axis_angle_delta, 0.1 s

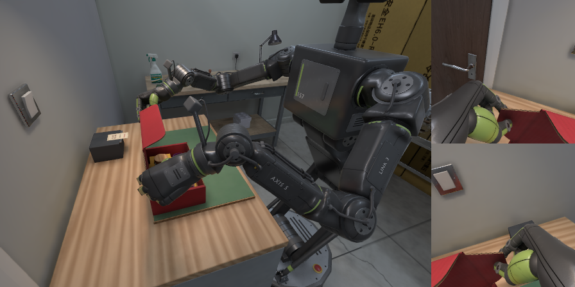R 653 -163 178, 37 65 -66, 87 -50 0, 0, tips 16 38 124, 20 51 126, 7 45 63, -10 42 56, -22 42 51. L 655 157 177, 37 -65 -67, -87 -49 0, 0, tips 15 -37 123, 20 -49 125, 7 -44 66, -9 -40 59, -21 -40 53. Base. Camera 622 529 502, -27 -79 -54, -95 32 2

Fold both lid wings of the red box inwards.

right position: -1.2 0.4 -0.1; rotation: 0.00 0.01 -1.00 6.0; thumb: 0.3 1.6 -0.6; index: -0.1 -1.6 -0.7; middle: 0.0 0.0 0.0; ring: 0.0 0.1 -0.1; little: 0.0 0.1 -0.1
left position: -1.1 -0.2 -0.1; rotation: 0.01 0.01 1.00 5.5; thumb: 0.3 -1.4 -0.5; index: 0.0 1.4 -0.6; middle: 0.0 0.0 -0.2; ring: -0.1 0.0 -0.1; little: 0.0 -0.1 -0.1
base: 0.0 0.0 0.0
